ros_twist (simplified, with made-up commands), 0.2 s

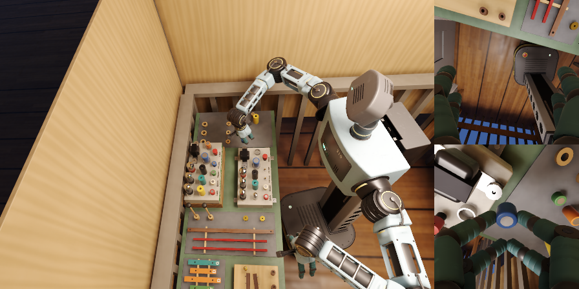R 379 -327 949, -19 -7 -98, 33 -94 0, 19, tips 19 -17 130, 19 18 131, -19 7 127, -19 -6 127. L 340 299 1119, 0 0 -100, 0 -100 0, 112, tips 19 66 131, 19 -66 131, -19 -66 131, -19 66 131. Base. Camera 534 432 2176, 0 -53 -85, -97 19 -12

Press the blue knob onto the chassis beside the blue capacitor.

right_twist: {linear: {x: -0.105, y: 0.249, z: 0.053}, angular: {x: 0.03, y: -0.05, z: -0.72}}
right_gripper: {position: 0.005}
right_thumb: {thumb_x: 0.000, thumb_y: 0.000, thumb_z: 0.000}
right_index: {index_x: 0.000, index_y: 0.000, index_z: 0.000}
right_middle: {middle_x: 0.000, middle_y: 0.000, middle_z: 0.000}
right_ring: {ring_x: 0.000, ring_y: 0.000, ring_z: 0.000}
left_twist: {linear: {x: -0.002, y: 0.000, z: 0.001}, angular: {x: 0.00, y: 0.00, z: 0.00}}
left_gripper: {position: 0.112}
left_thumb: {thumb_x: 0.000, thumb_y: 0.000, thumb_z: 0.000}
left_index: {index_x: 0.000, index_y: 0.000, index_z: 0.000}
left_middle: {middle_x: 0.000, middle_y: 0.000, middle_z: 0.000}
left_ring: {ring_x: 0.000, ring_y: 0.000, ring_z: 0.000}
cmd_vel: {linear: {x: 0.000, y: 0.000}, angular: {z: 0.00}}
